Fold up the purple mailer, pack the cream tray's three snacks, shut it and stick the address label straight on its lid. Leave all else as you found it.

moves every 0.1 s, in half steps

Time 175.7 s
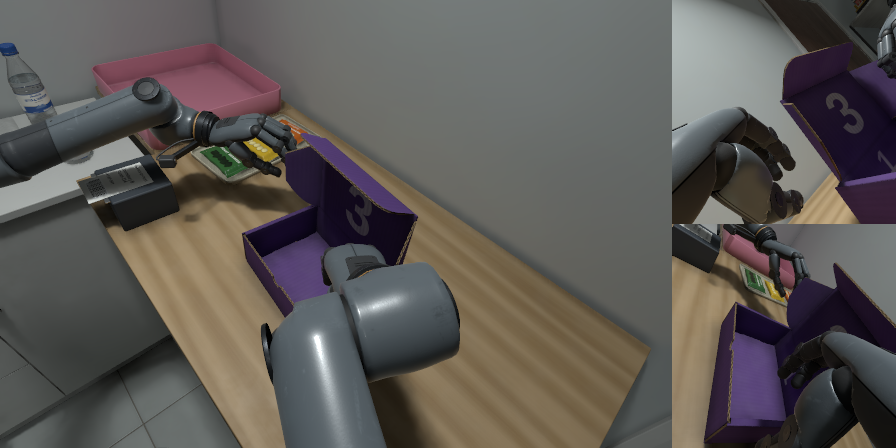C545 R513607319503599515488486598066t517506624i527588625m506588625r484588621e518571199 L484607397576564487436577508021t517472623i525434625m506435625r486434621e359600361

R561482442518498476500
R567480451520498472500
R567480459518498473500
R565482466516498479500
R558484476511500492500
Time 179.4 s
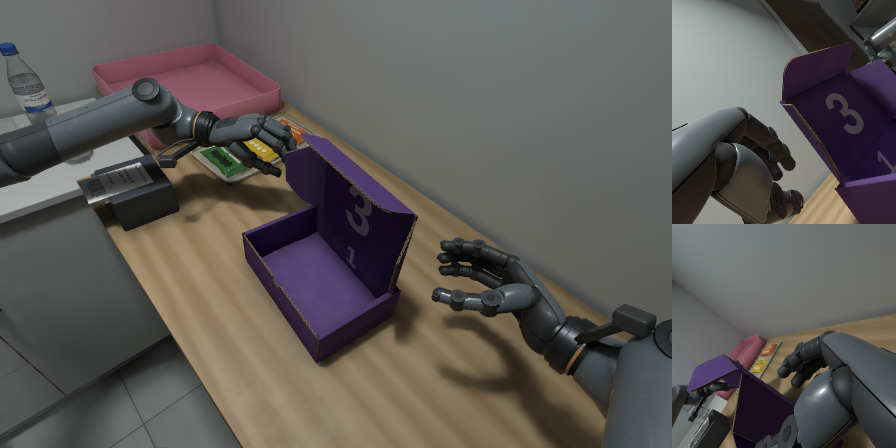C545 R546596327406515532534514593067t517505624i527588625m506589625r484589621e523581222 L484607396576564487436577508021t517472623i525434625m506435625r486434621e358600361

hold
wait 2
R500498500e504498496 Le496502504
Re506504494 L500498500e494508508
Re506514494 Le493514510
Re503520494 Le494518511
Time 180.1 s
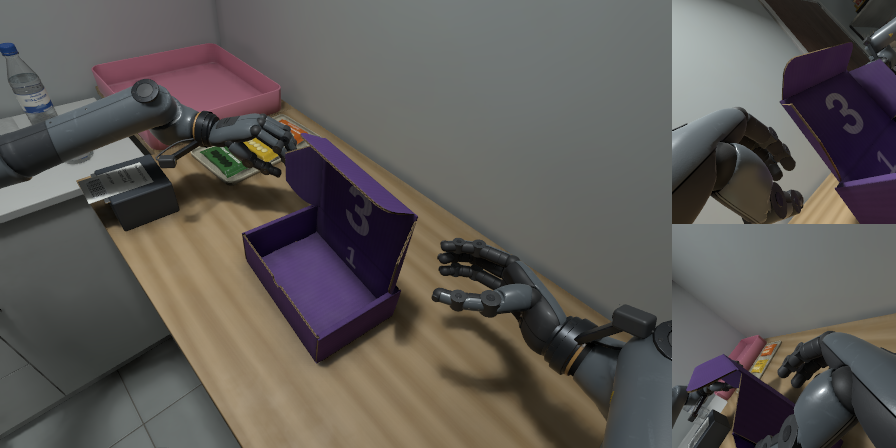C545 R546596327406515532534514593067t517505624i527588625m506589625r484589621e524582222 L484607396576564487436577508021t517472623i525434625m506435625r486434621e357602362

Re504522493 Le494520511
Re506522494 Le493520513
Re506524494 Le493522513
Re504524496 Le494522511
R500500500e504524496 Le496520510
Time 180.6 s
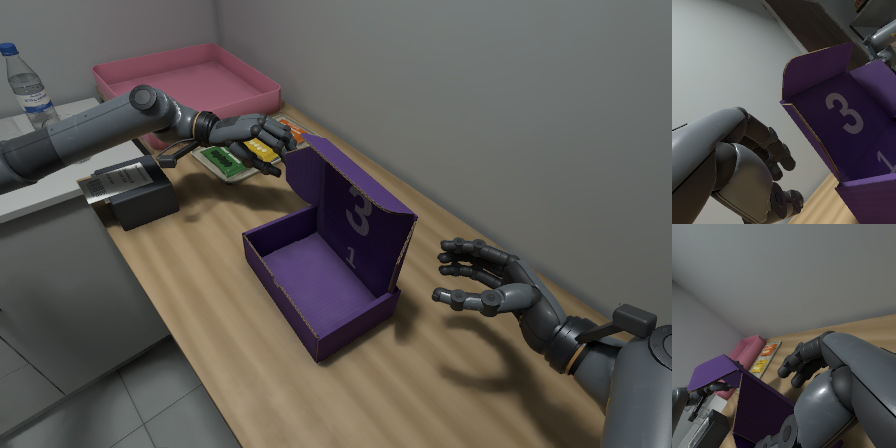C545 R546596327406515532534514593067t517505624i527588625m506589625r484589621e525588220 L484607396576564487436577508021t517472623i525434625m506435625r486434621e356607365

Re503520497 Le496516510
R499500499e503516497 L499500501e496514507
Re501512499 L499502501e497512506
R500502500
hold
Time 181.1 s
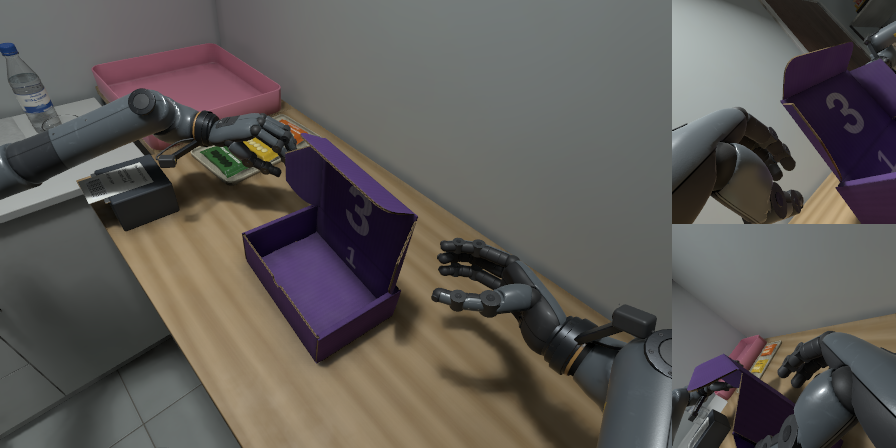C545 R546596327406515532534514593067t517505624i527588625m506589625r484589621e526592219 L484607397576564487436577508021t517472623i525434625m506435625r486434621e355611367

hold
hold
hold
L463500520494484511500t500502500i500499500m500498500r500499500
L428500541490470524500t500507500i501493500m500492500r499493500
L415498545487468527500t500512500i501488500m500487500r499490500e411396507
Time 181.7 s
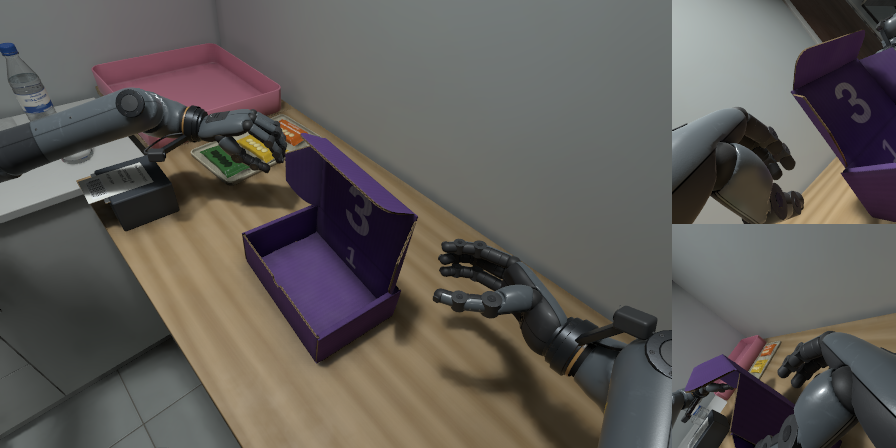C545 R546596327406515532534514593067t517505624i527588625m506589625r484589621e526592220 L476608401571570492429571498026t517475624i525432625m506432625r486432621e346603368

L421498545486468528500t500516500i502484500m500486500r499489500e426390503
L433502549486468528500t500517500i502483500m500484500r499487500e452392503
L449504554487470527500t500518500i502483500m500483500r499484500e472406503
L462508558487470527500t500514500i501487500m500485500r499484500
L473508566487470527500r499488499
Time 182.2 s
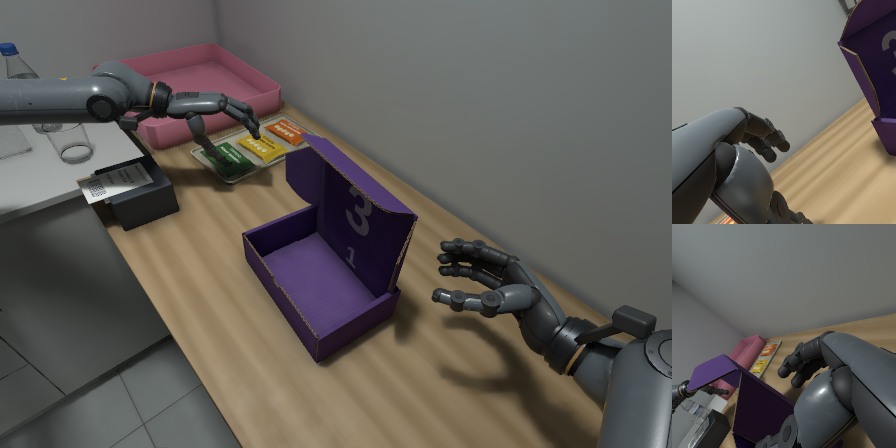C545 R546596327406515532534514593067t517505624i527588625m506589625r484589621e526592220 L459609416551586500419548468077t517500624i528406625m506406625r483409622e334577369

L491510571489470525500
L505514574489472525500
L518516578489472523500
L528518582489472523500
L531520582490472524500
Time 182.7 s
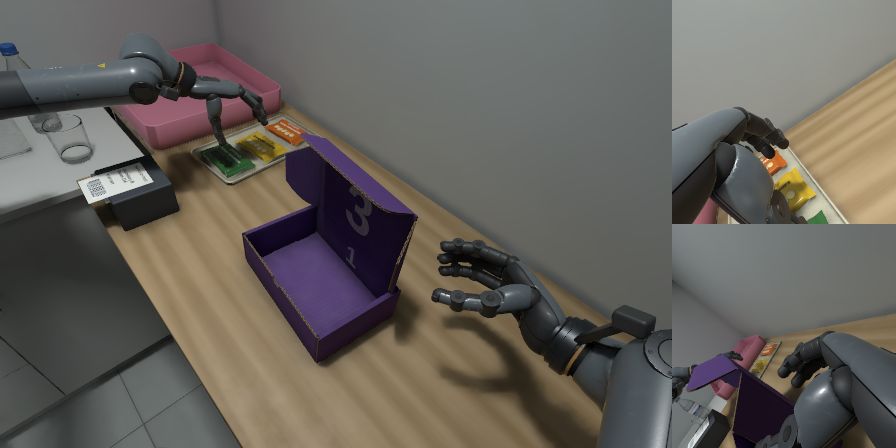C545 R546596327406515532534514593067t517505624i527588625m506589625r484589621e526592219 L460613437529596500422524442084t517503624i528404625m506403625r483403621e349581377

L532518581490474524500
L532518581490474524500
L531518574490476521500
L521512544494486514500
hold
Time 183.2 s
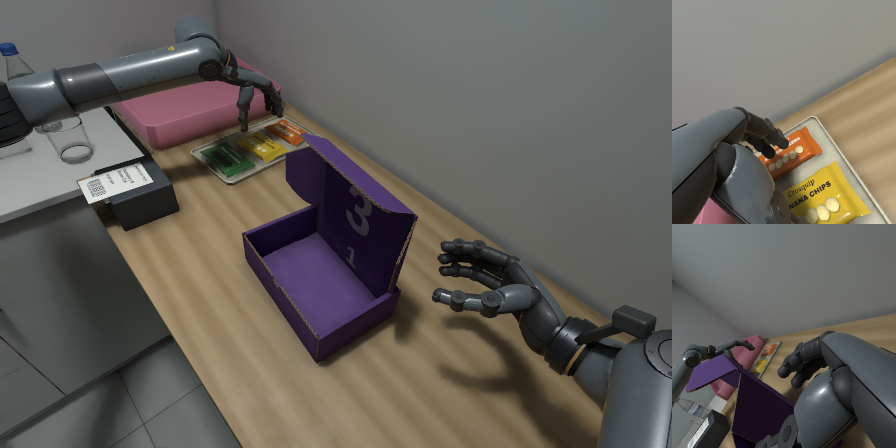C545 R546596327407515532534514593067t517505624i527588625m506589625r484589621e526592219 L467618456510599495434503425084t517503624i528404625m506403625r483403621e375583384

hold
L500500497501500499500
hold
L503508500t500501500i500499500
R500500500 L501534499500504500500
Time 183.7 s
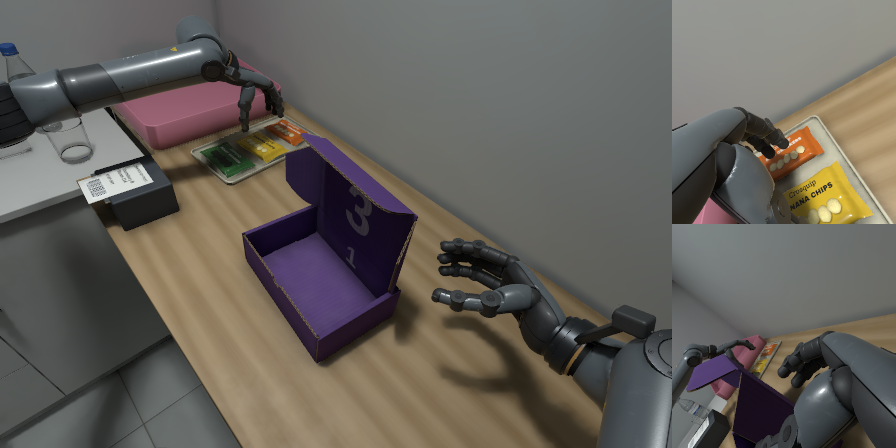C545 R546596327406515532534514593067t517505624i527588625m506589625r484589621e526592220 L467619456510599496434504425084t517504624i528403625m506403625r483403621e375584384

L500560497500508500500
L499568499500508500500
L499560499t500497500i500502500m500502500r500504500
L501548499500502500500t500492500i499507500m500507500r501509500
L499536499t500489500i499511500m500511500r501513500
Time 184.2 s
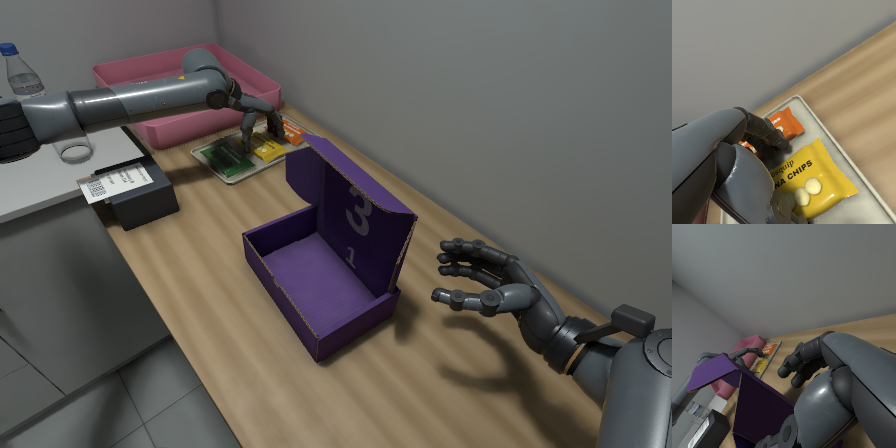C545 R546596327406515532534514593067t517505624i527588625m506589625r484589621e526592220 L467634456510599495430503428079t517501624i528406625m506405625r483407621e376590383

L499520499t500489500i499510500m500511500r501513500
Lt500489500i499510500m500512500r501512500
Lt500492500i499511499m500512499r501512500
L501508501t500499500m500512499r500499500
Lt500496501i500499500m500501500r500501500
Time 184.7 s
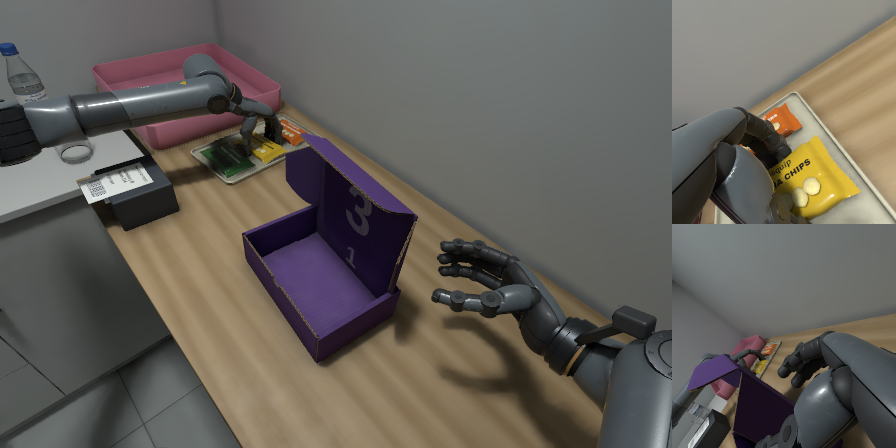C545 R546596327406515532534514593067t517505624i527588625m506589625r484589621e526592219 L467636456510599496430504428065t517500623i527418625m506419625r484419621e376590382

Lt500489501i500501500m500501499r500501500
Lt501484500i500503500m500502499r500501500
Lt501484500i500505500m500504499r500502500
hold
Lr500502500
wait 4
